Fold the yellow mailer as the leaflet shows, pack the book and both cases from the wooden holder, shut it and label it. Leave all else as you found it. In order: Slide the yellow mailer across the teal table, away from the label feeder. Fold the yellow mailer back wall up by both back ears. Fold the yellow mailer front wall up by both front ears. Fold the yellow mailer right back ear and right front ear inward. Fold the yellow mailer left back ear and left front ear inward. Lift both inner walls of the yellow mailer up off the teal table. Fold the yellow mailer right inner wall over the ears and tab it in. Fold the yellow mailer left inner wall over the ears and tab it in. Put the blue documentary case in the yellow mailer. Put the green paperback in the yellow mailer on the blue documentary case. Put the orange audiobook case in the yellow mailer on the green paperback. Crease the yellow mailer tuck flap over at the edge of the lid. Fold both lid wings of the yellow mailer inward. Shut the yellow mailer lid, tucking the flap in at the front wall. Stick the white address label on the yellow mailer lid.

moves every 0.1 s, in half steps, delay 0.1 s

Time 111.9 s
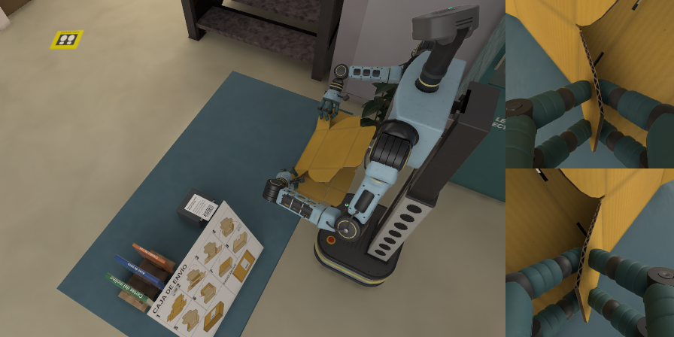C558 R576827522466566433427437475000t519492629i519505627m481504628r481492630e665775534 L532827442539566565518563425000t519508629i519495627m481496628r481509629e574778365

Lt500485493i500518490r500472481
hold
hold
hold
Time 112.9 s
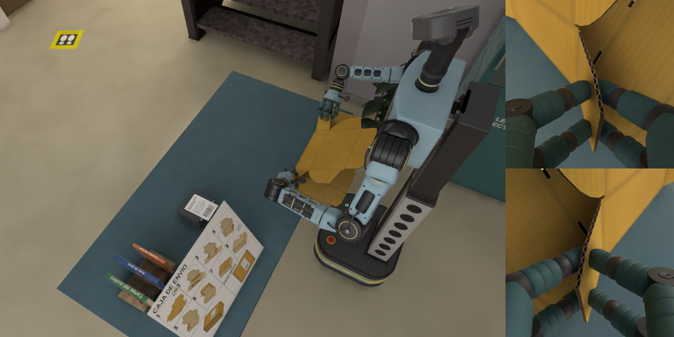C558 R576827522466566433427436474000t519492629i519505627m481504628r481492630e665775534 L532828442538566565517564425000t519508629i519495627m481496628r481509629e574778365

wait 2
R504502495513498510500i500483491r500530478 L505500498500502517500
R507502492522496515500 L508500497502504527500
R506500496511500511500 L505500498503502514500
R502500501489506500500 L498500499506494490500
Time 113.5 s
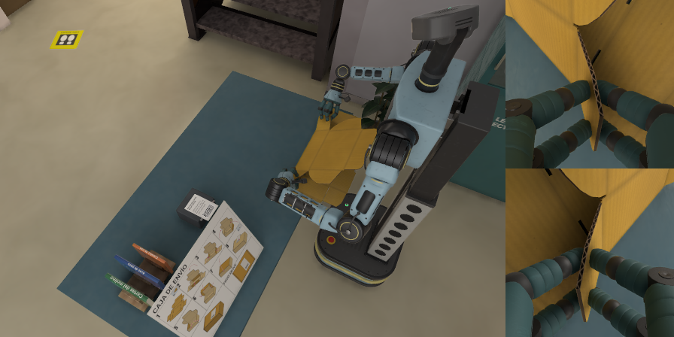C558 R576827522464568436431435470000t519493628i519506627m481504628r481491630e668774533 L533828442534568565512565425000t518507629i519494627m481496628r481509630e576777363

R493502508470512490500 L490500503506488468500
R488502513461516484500 L483500504508484460500
R487498510460520482500 L483498504506480457500
R492498510460522482500 L486498503506478457500
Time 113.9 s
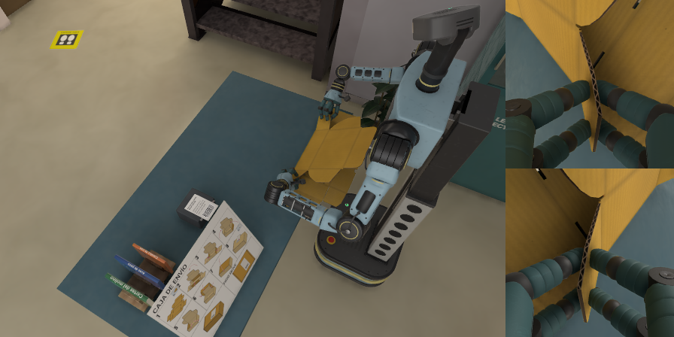C558 R575828523463560429426435484000t519493629i519506627m481505628r481492629e663776533 L531828442541560569526565428000t518507629i519494627m481496628r481508629e573778367

R493498506460522482500 L491500501505476457500
R493500506461524480500 L491500501505474457500
R493502506463526479500 L490502503502474458500
R493502506466528478500 L490502503499472459500
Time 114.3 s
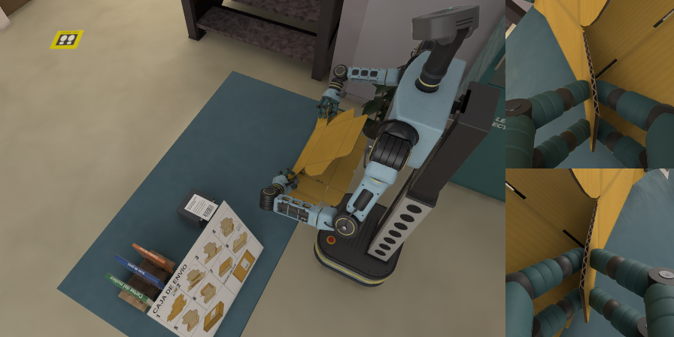C558 R574827524460547421418443508000t519493629i519506628m481505628r481492629e659777532 L529827443545547576550557435000t518507629i519494628m481495628r481508629e571779371

R495502507466530478500 L493502501499470459500
R496502505468532478500 L495502502497468460500
R497504503468532477500t499513493m501480488r500530477 L497502501496466462500
R497502501471534475500 L497502501493466463500
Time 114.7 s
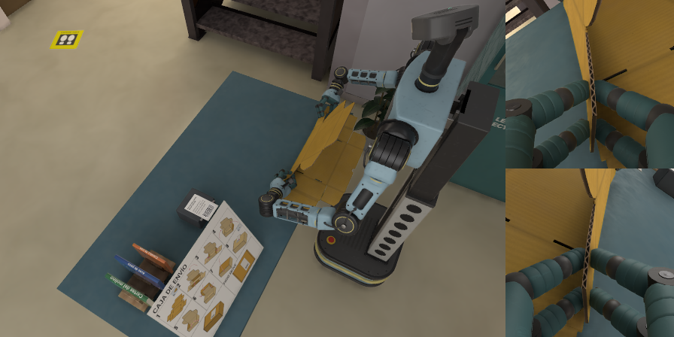C558 R573827525452537421415457532000t519493629i519506628m481505628r481492629e659779530 L528827443541537583572543445000t518507629i519494628m481495628r481508629e573780372

R500502500474534474500 L500502500493466465500
R503502499476536475500 L500500500492464467500t500486493i500518491r500472479
R505500498478538474500 L505502498489462468500
R507500494480540475500 L508500497489460470500
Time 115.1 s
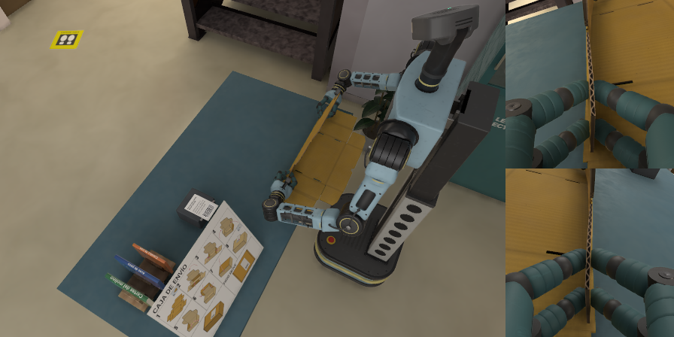C558 R572828526442533426419476553000t518493628i519506628m481506628r481493629e663780527 L527828444532533589588524459000t518507629i519494628m481495628r481508629e578781371

R512498492482540475500e558496474 L513498494488460471500
R515498489486542477500 L517498494489458474500
R517496485486542477500 L522496494488458476500e573494469
R516496483487544478500 L524496494487456478500e577490470
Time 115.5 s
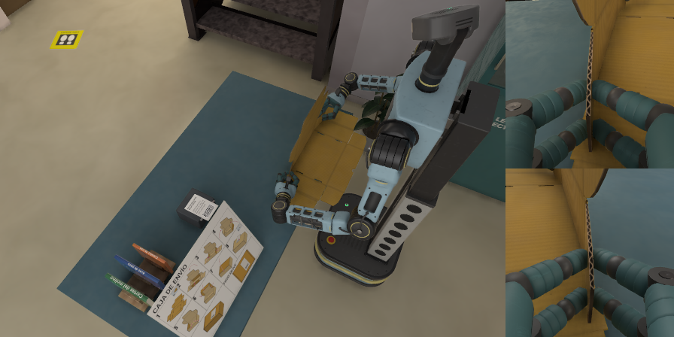C558 R573828525431535437431493572000t518493628i519507628m481506629r481493629e673779522 L529828443517535592598507479000t518507629i519493628m481494628r481507629e588782367

R515494478487544478500 L527494498487456478500
R515492474489544478500 L530492501487456480500
R514492471489544478500t500511494m500478486 L531492504487454480500
R511490468490544481500 L534490507488454482500
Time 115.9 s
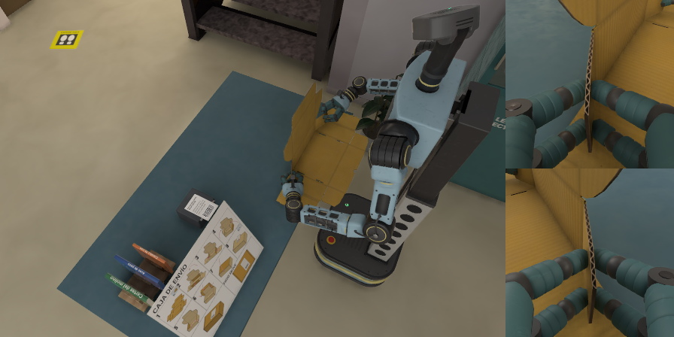C558 R576827522422541452450507586000t518493628i519507628m481506629r481493628e683776515 L532827443499541591600494504000t518506629i519493629m481494628r481507628e601779363

R508490464490546481500 L534490512490454483500
R505490461492546484500 L536490517490454483500
R503490456491548485500 L537490521492454484500
R498490452489548489500 L539490526496454483500
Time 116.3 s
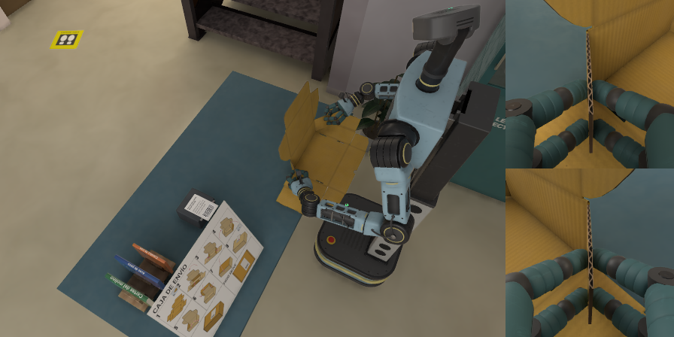C558 R577826517417548471475516596000t518493628i519507628m481506628r481493628e691773508 L537826444480548586594485530000t518506629i519493629m481494628r481507628e614776363

R491490447483546493500 L540492535502454484500
R486492449482540497500 L539494537507460483500
R490496470487516501500 L521498522506484490500
R500500500497488503500t500510495i500486493m500484491r500522485 L500502500505512498500t500489494i500514493m500517491r500478486
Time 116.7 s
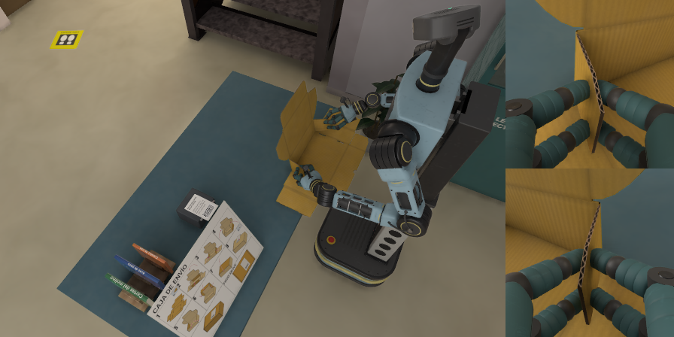C558 R576825511414550486498523597000t518493629i519506628m481506628r481493628e692773495 L542825448465550580583477551000t518507629i519494628m481494628r481507629e625774369

R506506524503466503500t500504498i500496498m500495498r500508496 L483504484503534503500t500496498i500504498m500506498r500492496
R505508536507458505500t500499500i500502501m500501501r500499500 L472506478501542507500t500501500i500498501m500499501r500501500
R501508541509458506500t500497500i500504501m500504501r500498500 L467506476501542509500t500503500i500496501m500496501r500502500
R500504539510462508500t500496500i500505501m500506501r500497500 L466504478500538511500t500504499i500495500m500494500r500503499
